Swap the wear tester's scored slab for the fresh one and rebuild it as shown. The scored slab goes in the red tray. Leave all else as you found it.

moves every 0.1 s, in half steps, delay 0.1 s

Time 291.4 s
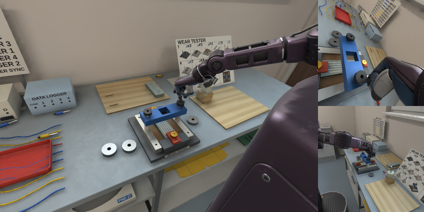C538 R527592382500600500407500537000t517536568i515537603m505537563r492533556l481533550e604521348

R504498466i500502501e508488496
R514498459e523488489
R520498455
R528500454i500496499
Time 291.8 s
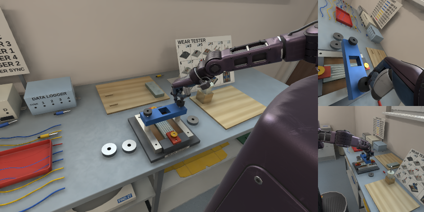C538 R526592378499600501407499537000t518537568i514546606m505537563r492533556l481533550e604520348

R534502464i500492498
R537502482i501490497
R528502504i500492498e525512487
R511500517i501496499e508512496
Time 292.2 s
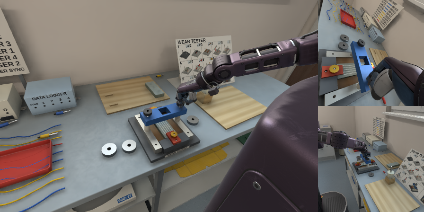C538 R531592371500600501407499537000t518537568i514542605m505537563r492533556l481533550e611521344

R496500528i500499500e494510504
R484498537i500501500e477500513
R476498541i499503501
R468500542i499505502
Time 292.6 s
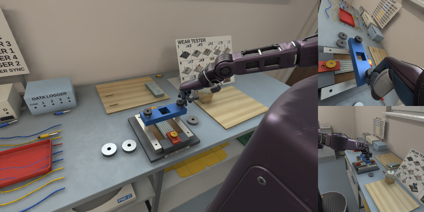C538 R533592375500600500407500537000t518537567i516533602m505537563r492533556l481533550e611522344

R460500532i499508503
R457502516i498509503
R472500496i499505502
R489498481i499503501
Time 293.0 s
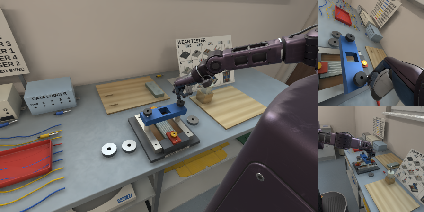C538 R526592382500600500407500537000t517537568i515538604m505537563r492533556l481533550e604522348

R504498466
R512498457
R519500453i500499500
R529502452i501496499
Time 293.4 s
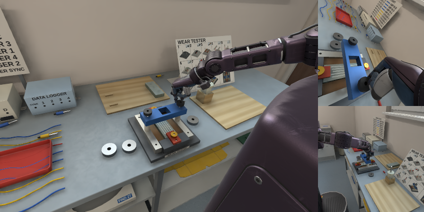C538 R526592378499600501407499537000t518537568i514546606m505537563r492533556l481533550e605522347

R538502462i502490498
R539500476i502487496
R524486491i501491497
R504470496i499500500
